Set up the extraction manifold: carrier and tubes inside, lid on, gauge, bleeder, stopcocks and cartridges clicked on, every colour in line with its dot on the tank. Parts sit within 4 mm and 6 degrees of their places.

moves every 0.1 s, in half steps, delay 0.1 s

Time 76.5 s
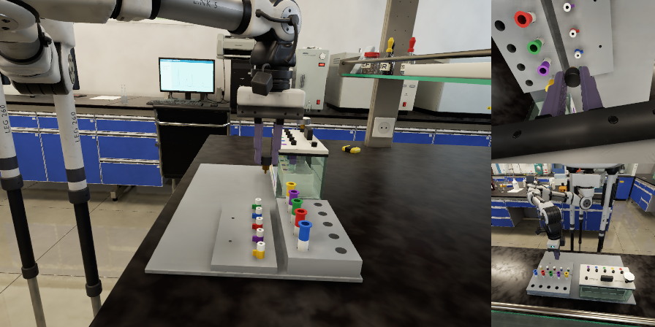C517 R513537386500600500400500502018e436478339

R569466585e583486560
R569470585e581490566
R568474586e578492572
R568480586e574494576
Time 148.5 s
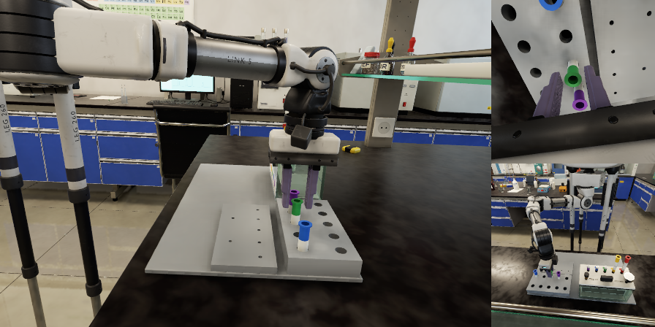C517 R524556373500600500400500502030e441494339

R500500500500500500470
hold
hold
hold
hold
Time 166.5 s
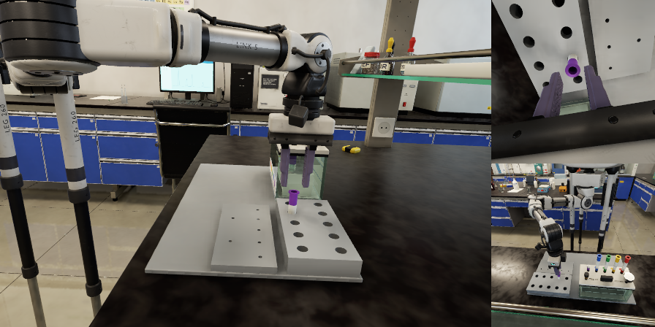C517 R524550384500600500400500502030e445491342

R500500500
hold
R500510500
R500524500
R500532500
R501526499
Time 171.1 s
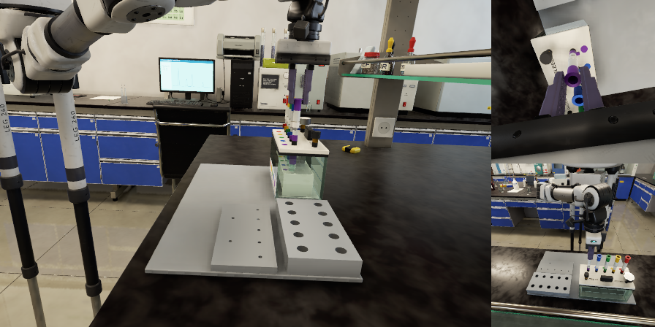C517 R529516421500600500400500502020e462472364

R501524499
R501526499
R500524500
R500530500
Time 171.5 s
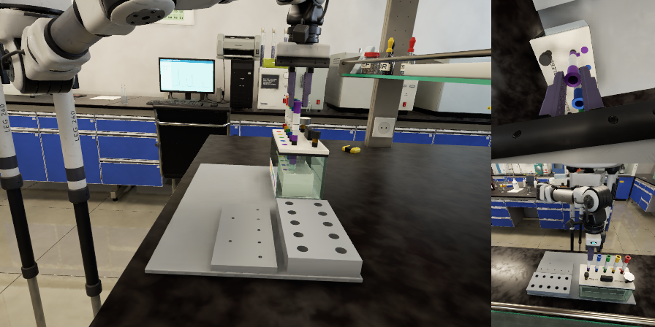C517 R529517421501600500400501502020e462473363

R503502500500500500500
hold
hold
R500502500500500500500
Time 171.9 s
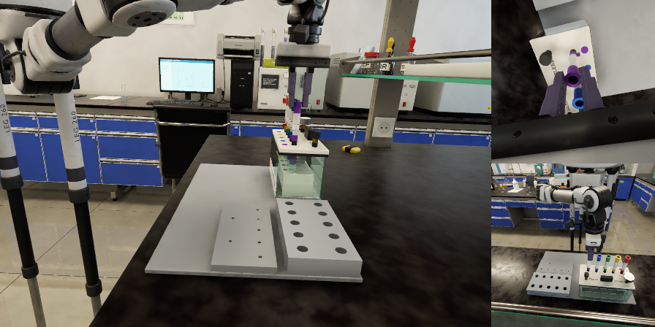C517 R529517421500600500400500502020e462473363

hold
hold
R500500500
R500498500
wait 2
R500500500
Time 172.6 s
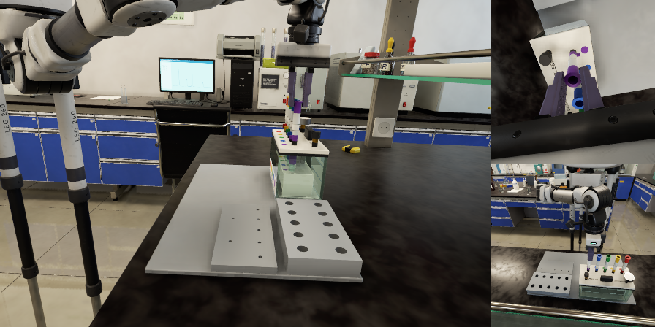C517 R529517421500600500400500502020e462473363

R500502500500500500510
hold
hold
hold
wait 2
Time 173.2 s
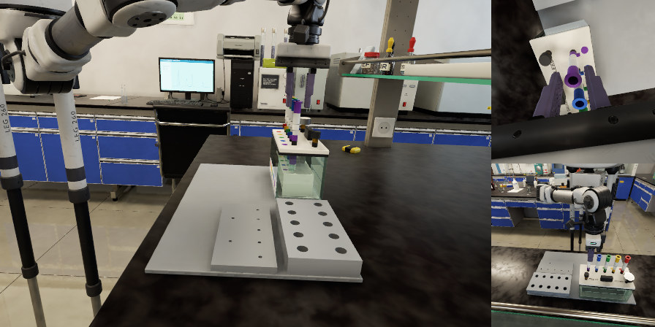C517 R529518421500600500400500502030e462474363

R500496500
R500482500
R497462500
R486440501e490466508
R470426500500500500540e482456502
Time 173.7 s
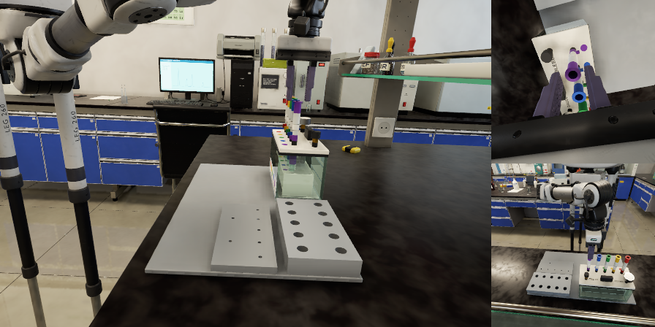C517 R528511422500600500400500502030e461470364

R446434500500500500540
R424454501500500500540
R426476500499500501540
R445488501499500501540e472486477
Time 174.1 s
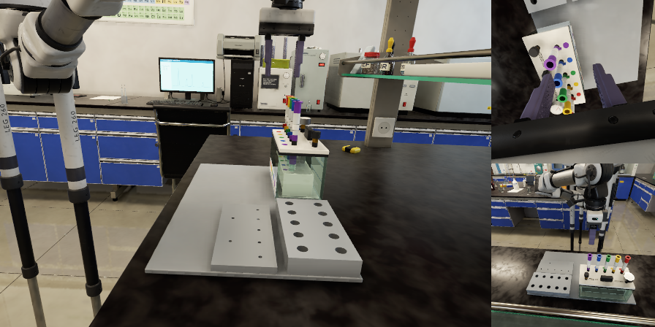C517 R516500422500600500400500502066e455465360

R472496501499500501540
R489500500501500501530
hold
R501502499
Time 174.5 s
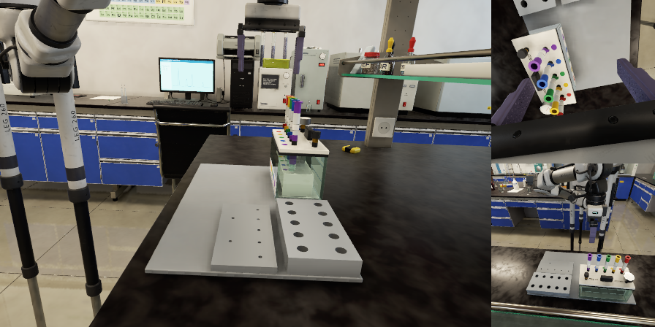C517 R512500422500600500400500502110e452464358

hold
hold
hold
hold
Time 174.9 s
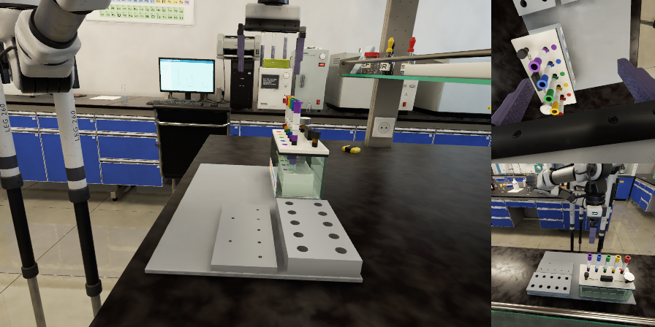C517 R512500422500600500400500502110e453464358

hold
hold
hold
hold
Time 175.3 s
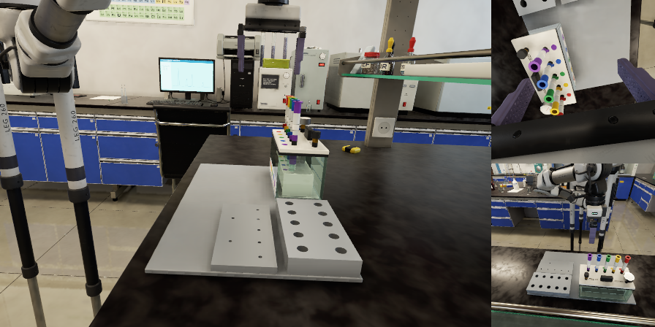C517 R512500422500600500400500502110e453464358

done
